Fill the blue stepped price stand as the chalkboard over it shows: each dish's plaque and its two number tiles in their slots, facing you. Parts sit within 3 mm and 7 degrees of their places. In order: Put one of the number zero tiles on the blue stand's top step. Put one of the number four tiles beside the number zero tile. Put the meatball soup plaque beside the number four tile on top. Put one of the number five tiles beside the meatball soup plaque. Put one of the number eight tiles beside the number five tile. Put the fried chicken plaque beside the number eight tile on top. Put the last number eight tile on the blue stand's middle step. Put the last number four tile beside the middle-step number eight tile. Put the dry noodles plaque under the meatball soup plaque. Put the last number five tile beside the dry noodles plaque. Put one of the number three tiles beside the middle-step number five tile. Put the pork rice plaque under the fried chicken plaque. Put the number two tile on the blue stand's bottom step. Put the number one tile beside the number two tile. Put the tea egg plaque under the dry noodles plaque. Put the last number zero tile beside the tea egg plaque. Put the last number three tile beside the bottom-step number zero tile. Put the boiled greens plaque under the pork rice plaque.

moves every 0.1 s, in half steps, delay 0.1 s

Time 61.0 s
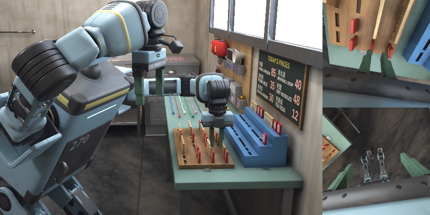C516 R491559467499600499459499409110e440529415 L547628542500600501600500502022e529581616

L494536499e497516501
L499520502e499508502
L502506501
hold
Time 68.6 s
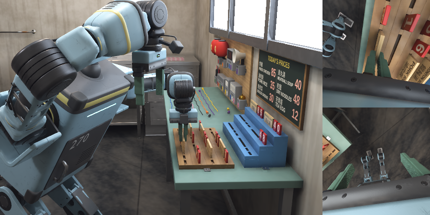C516 R491559467499600499459499409110e440529415 L520626573500600501600500502007e507578648

L541410498
L568422499
L590444499
L604466499
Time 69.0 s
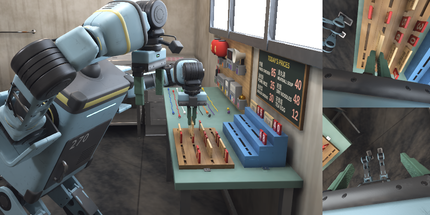C516 R491559467499600499459499409110e440529415 L533609572499600501600501502007e512574643

L607484501
L610496500e528496467
L612504501
L614508500
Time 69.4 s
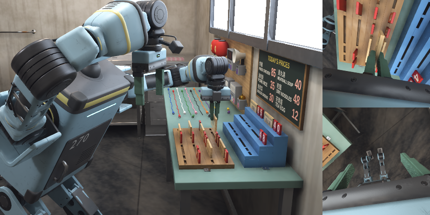C516 R491559467499600499459499409110e440529415 L557607572499600501600501502007e519573635

L614510500
L614512500
L609512502
L600514502
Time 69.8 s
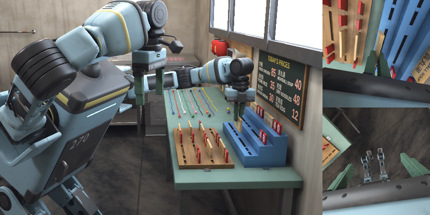C516 R491559467499600499459499409110e440529415 L578609572498600501600502502007e525574625

L582514501e521490446
L554514500
L530508502
L513504502
